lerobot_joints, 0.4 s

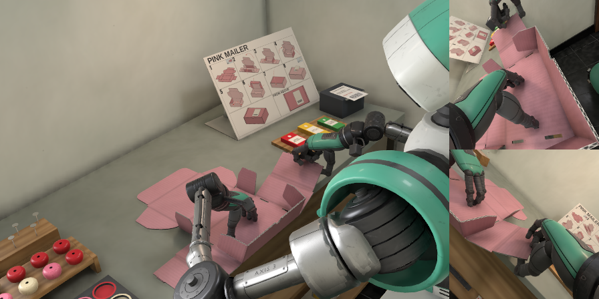R joints -7 40 -1 130 34 -52 8, 456 -216 69, 31 11 -94, 89 31 33, 26, tips 16 18 107, 17 75 108, 7 43 75, -10 40 66, -21 39 60. L joints 56 36 -64 91 83 -60 -39, 484 40 16, 1 -2 -100, -17 99 -2, 95, tips 15 8 124, 21 -102 125, 4 -101 125, -12 -102 122, -28 -101 104. Torso joints 282. Base. Camera -194 723 808, 62 -60 -50, -73 -68 -9
{"right_j1.pos": -7.5, "right_j2.pos": 39.9, "right_j3.pos": -0.8, "right_j4.pos": 129.8, "right_j5.pos": 34.1, "right_j6.pos": -52.3, "right_j7.pos": 8.3, "right_grip.pos": 27, "right_thumb_x.pos": 16.1, "right_thumb_y.pos": 18.1, "right_thumb_z.pos": 106.9, "right_index_x.pos": 16.6, "right_index_y.pos": 74.8, "right_index_z.pos": 107.8, "right_middle_x.pos": 6.6, "right_middle_y.pos": 43.2, "right_middle_z.pos": 74.6, "right_ring_x.pos": -9.6, "right_ring_y.pos": 40.3, "right_ring_z.pos": 66.3, "right_little_x.pos": -21.3, "right_little_y.pos": 39.2, "right_little_z.pos": 60.0, "left_j1.pos": 56.4, "left_j2.pos": 36.2, "left_j3.pos": -64.1, "left_j4.pos": 90.6, "left_j5.pos": 82.8, "left_j6.pos": -59.6, "left_j7.pos": -39.5, "left_grip.pos": 99, "left_thumb_x.pos": 14.9, "left_thumb_y.pos": 8.1, "left_thumb_z.pos": 123.9, "left_index_x.pos": 21.0, "left_index_y.pos": -101.8, "left_index_z.pos": 125.4, "left_middle_x.pos": 4.0, "left_middle_y.pos": -101.2, "left_middle_z.pos": 125.1, "left_ring_x.pos": -12.4, "left_ring_y.pos": -102.3, "left_ring_z.pos": 121.7, "left_little_x.pos": -28.0, "left_little_y.pos": -100.6, "left_little_z.pos": 104.4, "t1.pos": 282.3, "forward.pos": 0.0, "left.pos": 0.0, "turn_left.pos": 0.0}

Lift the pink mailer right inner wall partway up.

{"right_j1.pos": 5.1, "right_j2.pos": 48.5, "right_j3.pos": -6.6, "right_j4.pos": 125.8, "right_j5.pos": 56.2, "right_j6.pos": -56.8, "right_j7.pos": -4.1, "right_grip.pos": 26, "right_thumb_x.pos": 16.2, "right_thumb_y.pos": 19.1, "right_thumb_z.pos": 105.9, "right_index_x.pos": 16.4, "right_index_y.pos": 75.5, "right_index_z.pos": 107.6, "right_middle_x.pos": 6.7, "right_middle_y.pos": 43.2, "right_middle_z.pos": 74.7, "right_ring_x.pos": -9.6, "right_ring_y.pos": 40.3, "right_ring_z.pos": 66.5, "right_little_x.pos": -21.2, "right_little_y.pos": 38.8, "right_little_z.pos": 59.7, "left_j1.pos": 56.6, "left_j2.pos": 34.9, "left_j3.pos": -65.3, "left_j4.pos": 88.6, "left_j5.pos": 81.7, "left_j6.pos": -60.3, "left_j7.pos": -38.9, "left_grip.pos": 100, "left_thumb_x.pos": 16.8, "left_thumb_y.pos": 6.9, "left_thumb_z.pos": 124.6, "left_index_x.pos": 20.7, "left_index_y.pos": -102.1, "left_index_z.pos": 125.1, "left_middle_x.pos": 1.0, "left_middle_y.pos": -110.1, "left_middle_z.pos": 125.6, "left_ring_x.pos": -12.5, "left_ring_y.pos": -102.7, "left_ring_z.pos": 121.6, "left_little_x.pos": -28.2, "left_little_y.pos": -102.1, "left_little_z.pos": 104.0, "t1.pos": 281.7, "forward.pos": -0.1, "left.pos": 0.0, "turn_left.pos": 0.0}
